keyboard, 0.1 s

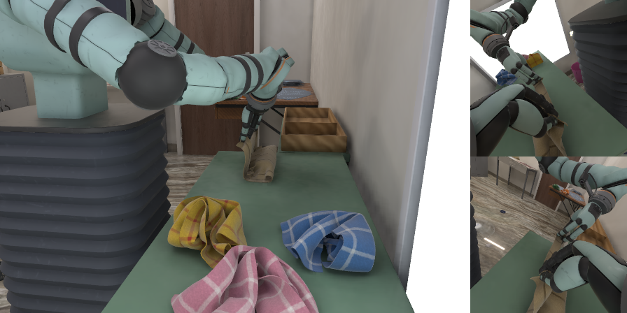R 17 207 831, -33 94 5, 24 3 97, 0, tips 13 39 102, 18 46 105, 4 46 105. L 42 207 967, -33 94 5, 12 -2 99, 0, tips 12 -38 102, 18 -46 104, 3 -46 104. Base. Camera 297, 0 29 96, 100 1 0

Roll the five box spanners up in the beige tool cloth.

L> d1 f1
